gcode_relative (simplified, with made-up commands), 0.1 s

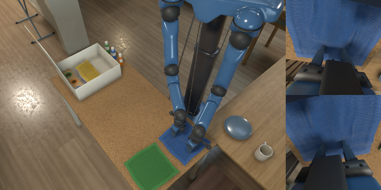R 443 110 16, 1 0 -100, 97 -26 1, 55. L 480 249 16, 0 0 -100, -97 26 0, 55. Base. Camera 1135 351 1408, -47 -36 -81, -58 82 -2

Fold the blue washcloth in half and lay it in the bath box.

T1 G91 G1 X0.0 Y0.0 Z0.0 A0.1 B-0.1 C0.0 S52.2
T2 G91 G1 X0.1 Y0.0 Z0.6 A0.0 B0.5 C0.0 S51.9
